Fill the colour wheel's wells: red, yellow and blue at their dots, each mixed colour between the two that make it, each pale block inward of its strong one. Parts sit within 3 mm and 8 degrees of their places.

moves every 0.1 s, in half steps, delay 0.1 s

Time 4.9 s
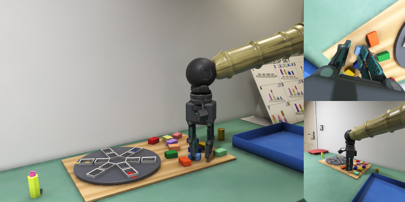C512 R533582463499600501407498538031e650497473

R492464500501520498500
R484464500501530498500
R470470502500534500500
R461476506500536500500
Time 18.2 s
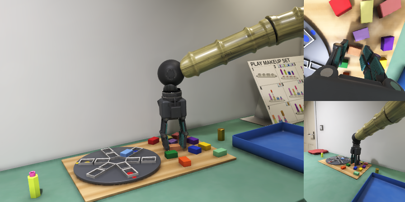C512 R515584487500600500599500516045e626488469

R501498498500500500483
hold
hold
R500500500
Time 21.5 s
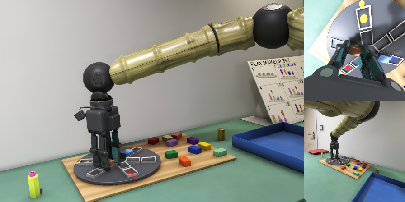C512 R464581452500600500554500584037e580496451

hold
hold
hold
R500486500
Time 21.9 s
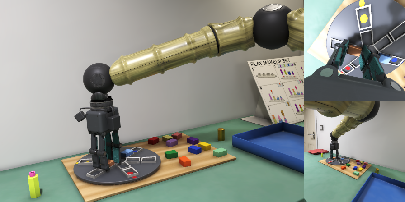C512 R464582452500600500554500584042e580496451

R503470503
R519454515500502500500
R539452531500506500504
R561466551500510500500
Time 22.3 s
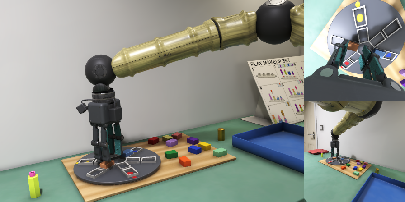C512 R466575454500600500555500583042e582493452

R576484566500510500500
R584494572500510500500
R586498573501510498500
R584498572501510498500
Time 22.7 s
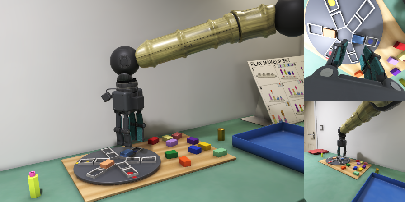C512 R485571470500600500562500578046e602488461

R582498572500510500500
R586500573500510500500
R584502572498508499500
R579508569499508498500
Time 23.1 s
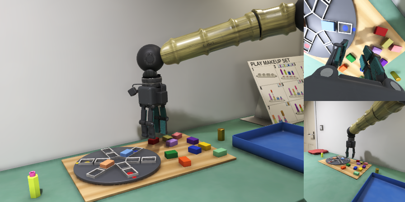C512 R501571484500600500567500574046e615487465

R573516561501510498500
R554526545501510498500e546518514
R534530530500508500500
R513524512
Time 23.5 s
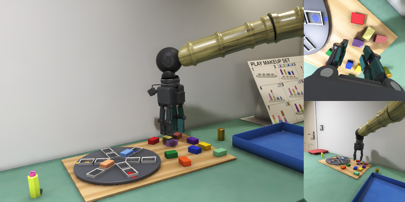C512 R515575495500600499572500569046e628490469

hold
hold
hold
hold
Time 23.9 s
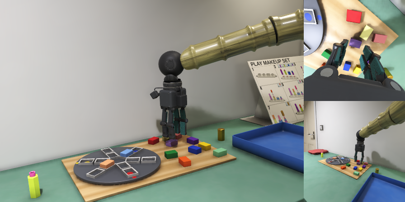C512 R516578496500600499573500569046e629491470

hold
R499508498
R499520498
R500528500
R500526500
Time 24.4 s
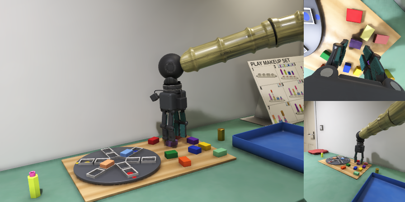C512 R516580496501600499573500569046e629492470

R501518498
R499512498
hold
hold
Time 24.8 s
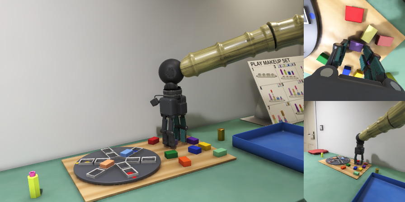C512 R516584496500600499573500569046e628494471

R500498500500500500483
hold
hold
hold
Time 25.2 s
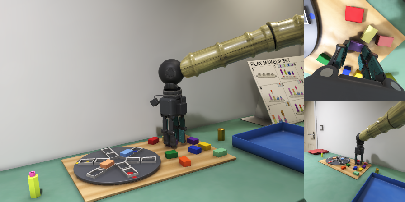C512 R516584496500600499573500569035e628494471

R500496500
R500482500
R499466498500502500490
R488452484500512500500
R473448468501526498500
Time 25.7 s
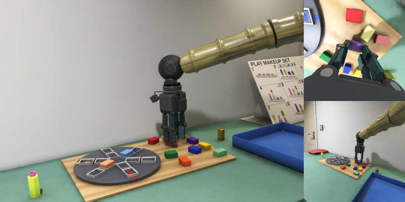C512 R516580496500600499574500567035e628492470

R454460448501534498500
R439480432500538500500
R431494424502538501500
R432498422500538500500
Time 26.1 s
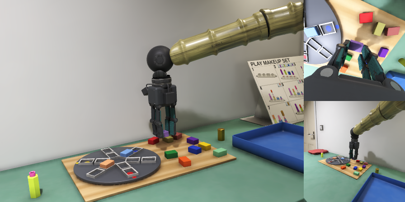C512 R505573484501600500589500546035e621486467

R434498422500538500500
R433500424500540500500
R437504427500538500500
R441508433500538500500
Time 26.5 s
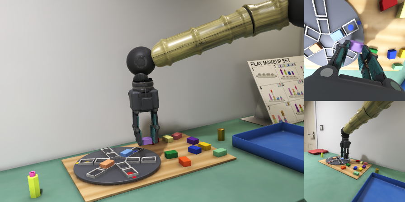C512 R489573466501600500599499515035e604482460

R452512448500534500500
R466514464499528502500
R484510481499516502500
hold
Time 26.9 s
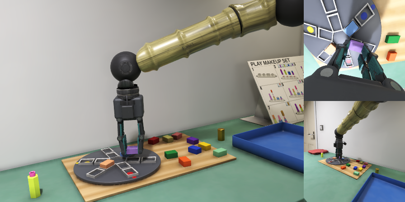C512 R481575457500600500600500495035e595482456

R500500500
hold
hold
hold
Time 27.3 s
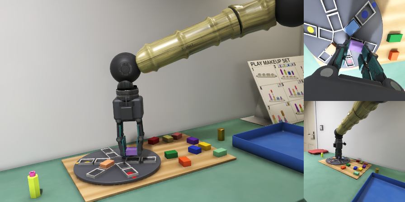C512 R481576457500600499600500495035e595482456

R501508498
R501518498
R498524499
R500522500
R501516498
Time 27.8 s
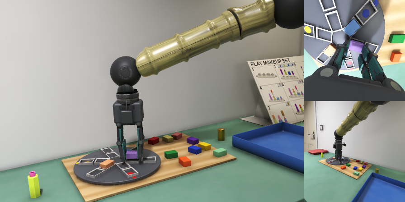C512 R481579457500600499600500495035e595484456

R501510498500500500510
R500504500500500500506
R500502500
hold
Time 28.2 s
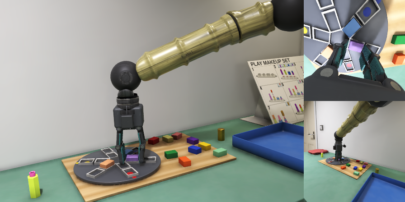C512 R481581457500600499600500495043e594485456

R500498500
R500484500
R503470503
R517456515500492500500
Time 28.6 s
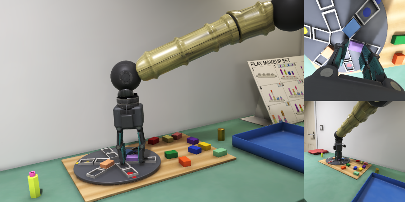C512 R481580457500600499600500495041e595484456

R537452531500482500495
R559464551500474500500e566494526
R576482566500472500500
R582494572500472500500
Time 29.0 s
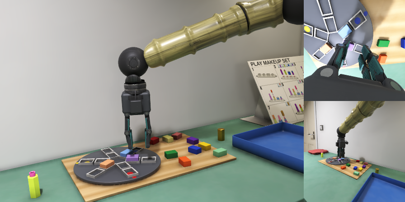C512 R491571465500600500600500510036e608481461

R582498573500472500500
R582500572500472500500
R582500573501474498500
R582500572501474498500
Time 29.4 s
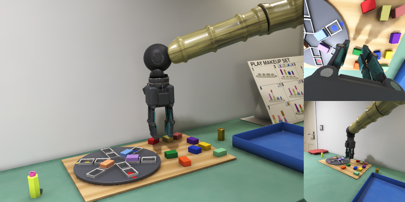C512 R507571479500600500596500528036e622482466

R581502569500472500500
R578508566500472500500
R570516562500474500500
R550528544501476498500
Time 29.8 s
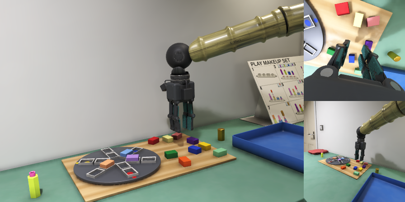C512 R526572496500600500587500549036e641486470

R532532527501480498500
R513522512500488500500
R503506503500496500500
hold
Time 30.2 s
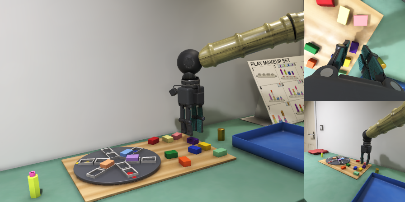C512 R532578502500600499581500559036e644489471

hold
hold
hold
R501510498
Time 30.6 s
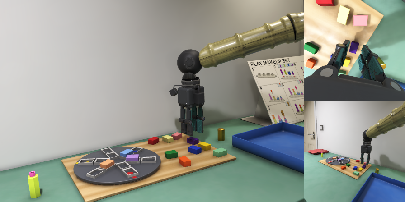C512 R532577502500600500581500559036e644489471

R499522496
R499528496
R501526498
R500518500
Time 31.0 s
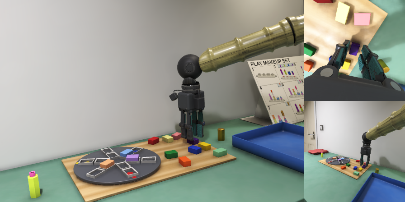C512 R532582501501600500581500559036e643491472

R498512499
hold
hold
R501498498500500500480
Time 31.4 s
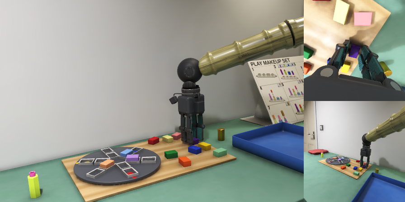C512 R532585501501600500581500559036e642492472

hold
hold
hold
R500496500
R500484500
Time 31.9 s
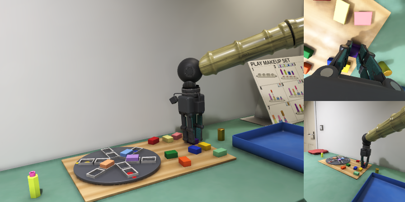C512 R532584501501600500581500559024e643492472

R499466498500498500490
R489452487500488500500
R476448475500476500500e491484496
R458462456501468498500e474490495
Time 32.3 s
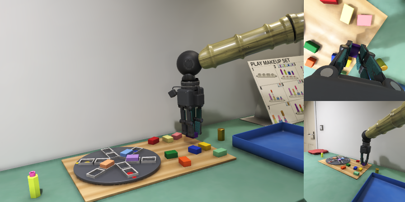C512 R531577500500600500577500564024e643489471

R443478441500464500500
R437492434500464500500
R435496433500464500500
R437498434500464500500
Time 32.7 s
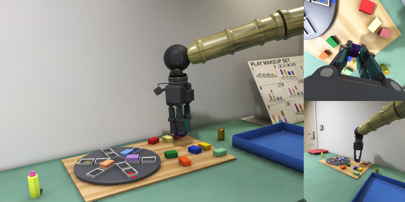C512 R517572485501600500555499584023e632487469

R437500434500464500500
R435500431499464502500
R437500432499464502500
R440502437500464500500
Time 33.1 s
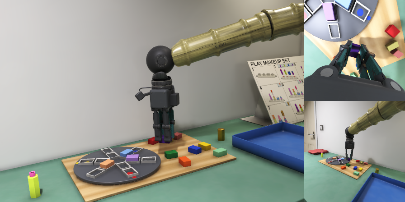C512 R503573471501600500530499595023e619487467

R445506442500464500500
R455512453499468502500
R471516470499476502500
R486510484498486499500
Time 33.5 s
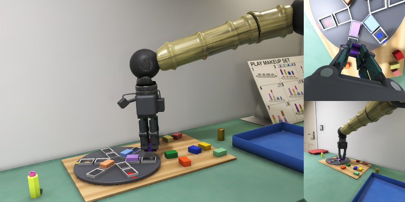C512 R494575461501600501509499600023e611488465

hold
hold
hold
R502510501
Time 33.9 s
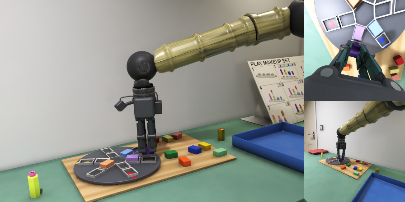C512 R493575460501600500505500600023e609490464

R500520500
R500526500
R500524500
R501518498
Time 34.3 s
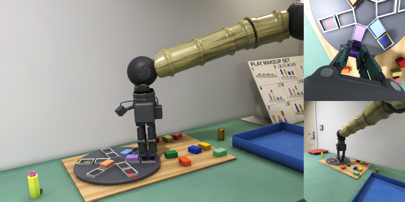C512 R493580460501600500505500600023e608491464

R501510498501498502510
R500506500502498501506
R500500500500500500500
hold
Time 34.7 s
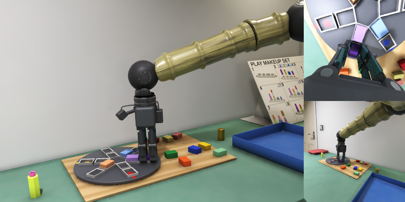C512 R493582460501600501504499600030e608493465

R500496500
R502486501
R501470502500498500500
R509456519500486500500
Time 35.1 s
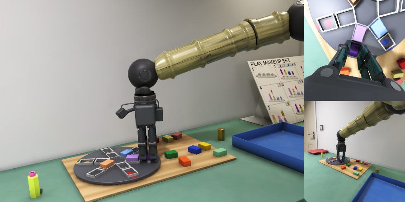C512 R494580460500600500505500600030e609492465

R520452542500474500507
R533466569500466500500
R541482587500462500500
R545496595500460500500
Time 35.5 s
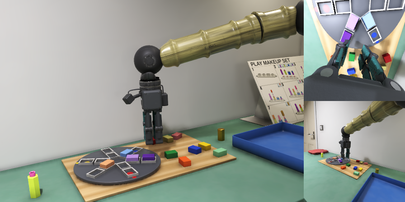C512 R499572471500600500485500599037e615490466

R545500597500460500500
R545500595500462500500
R547500595500462500500
R547500595502460501500
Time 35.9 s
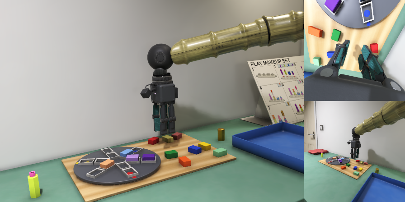C512 R510571495500600500453500588037e625494470

R545502597502460501500
R542508592500460500500
R539516581500462500500
R528526559502466501500
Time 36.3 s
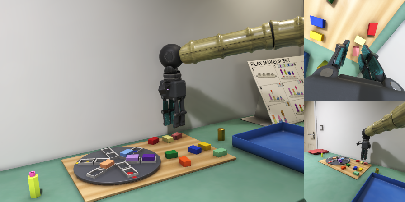C512 R519573515500600499429500571037e630499472

R516530535502472501500
R506522516502484499500
R501506504502494499500
hold
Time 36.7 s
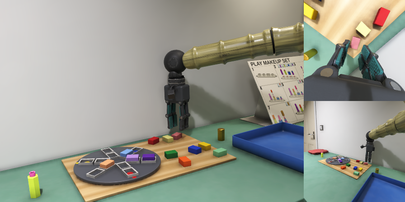C512 R522578520500600500421500561037e630502472

hold
R501500498
hold
R501504498
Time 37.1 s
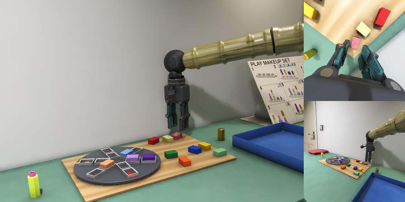C512 R522578520500600501420500561037e630502472

R501514498
R501524498
R501528498
R501524498e499520504
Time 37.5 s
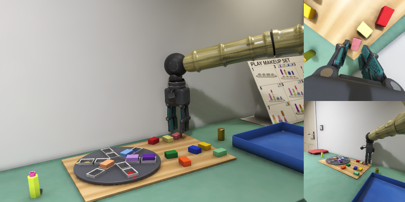C512 R522581519500600501421500561037e631503473

R501516498
R500506500
R500502500
R500500500500498500479
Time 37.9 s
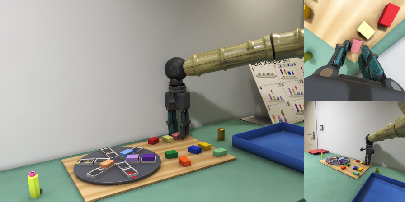C512 R522584519500600501421500561037e631506473

hold
hold
hold
R499496498
R499482498
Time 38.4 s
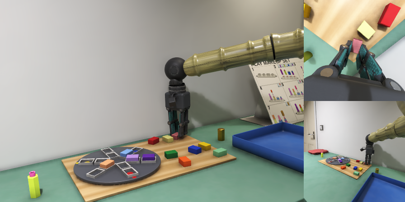C512 R522584519500600501420500560023e631506473

R499468498500502500490
R496458493500514500500
R491458487500526500500
R482464473500532500500
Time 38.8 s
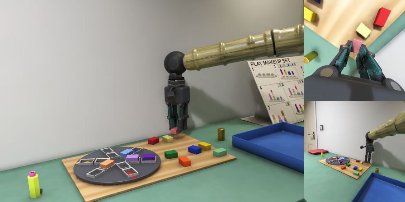C512 R521578518500600501424500565023e631503473

R475474460500536500500
R471482453500536500500
R469490453498536499500
R470496451498536499500
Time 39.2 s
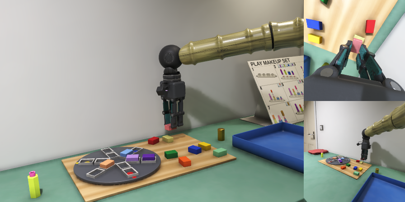C512 R516573510500600501444499583023e629499472

R468498450500538500500
R470498451500538500500
R468498450500536500500
R468500450500536500500
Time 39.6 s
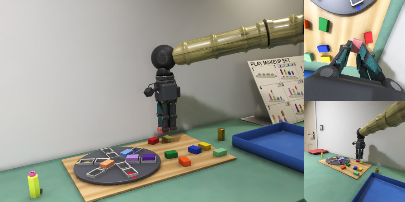C512 R509572498500600500473500596023e623495470

R469500453500536500500
R470500451500536500500
R470498451500536500500
R470498451500536500500
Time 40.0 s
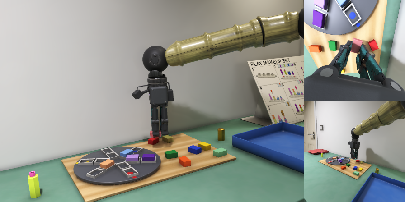C512 R503573489500600500496500600023e619493468

R468498450500538500500
R468500450500538500500
R470500451500536500500
R470500451500536500500
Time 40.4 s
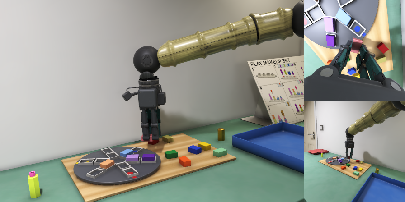C512 R496573478500600500524500597023e613491466

R470498451500536500500
R470498451498536499500
R470498451500538500500
R467500452500538500500
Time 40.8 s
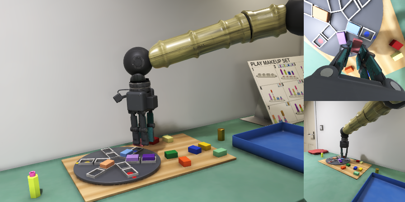C512 R490572468501600500550500587023e606488463

R468500450500536500500e469496485
R470502451500536500500
R471504453500536500500
R471504453500536500500
